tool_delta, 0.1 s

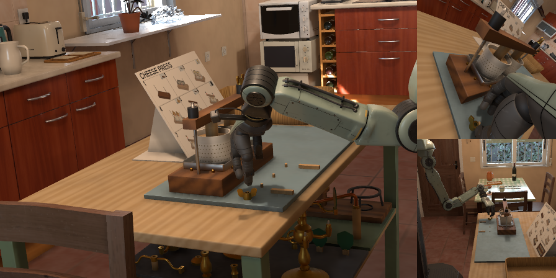R 48 502 1555, 0 100 0, -14 0 99, 32, tips 19 30 148, 30 81 150, 8 82 150, -13 48 79. Base. Camera 574, -2 25 97, 100 8 0

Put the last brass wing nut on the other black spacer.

R499501516500500502500t499500500r500500500 B500500500
